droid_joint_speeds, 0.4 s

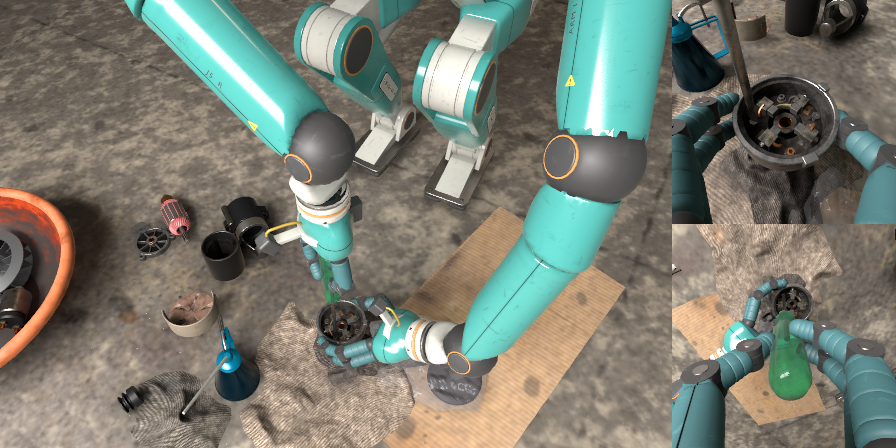R joints 133 18 -112 75 94 -57 -153, 524 96 267, -2 -1 -100, -51 -86 2, 13, tips 0 -14 145, 12 13 145, -12 18 146. L joints 88 38 -117 43 -147 -50 -69, 498 94 80, 3 -86 -51, -100 -2 -2, 72, tips 0 46 145, 12 -43 146, -12 -43 146. Torso joints 20. Camera 828 325 846, -51 -36 -78, -54 84 -4

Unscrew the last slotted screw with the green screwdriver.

[0.06, 0.03, -0.02, 0.06, 0.05, 0.01, 0.27, 1.00, 0.000, 0.000, 0.000, 0.000, 0.000, 0.000, 0.000, 0.000, 0.000, 0.00, 0.02, 0.02, 0.04, 0.02, 0.03, -0.02, 0.54, 0.000, 0.000, 0.000, 0.000, 0.000, 0.000, 0.000, 0.000, 0.000, -0.001]
